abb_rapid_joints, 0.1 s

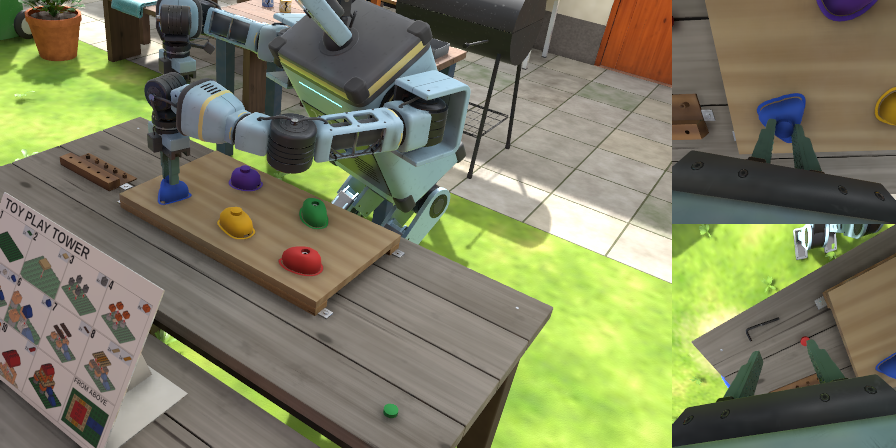R joints 127 73 -77 129 103 -103 57, 386 -325 955, 0 0 -100, -1 100 0, 62. L joints 121 -3 -83 67 86 -96 70, 540 -73 891, 0 0 -100, -1 100 0, 24. Torso joints 337. Base. Camera 1158 1195 1684, -56 -62 -54, -78 62 9
T_ROB_R: MoveAbsJ [127.4,72.7,-77.1,128.8,102.8,-103.0,56.9], vmax, fine, tool0;
T_ROB_R: g_MoveTo 61.8;
T_ROB_L: MoveAbsJ [120.8,-3.2,-82.6,66.7,86.3,-96.4,70.0], vmax, fine, tool0;
T_ROB_L: g_MoveTo 23.5;
Set_torso [336.8];
Set_base [0.0,0.0,0.0];

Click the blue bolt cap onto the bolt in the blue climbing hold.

T_ROB_L: MoveAbsJ [121.3,-3.3,-82.2,66.6,86.6,-97.0,69.9], vmax, fine, tool0;
T_ROB_L: g_MoveTo 14.7;
Set_base [0.0,0.1,0.0];
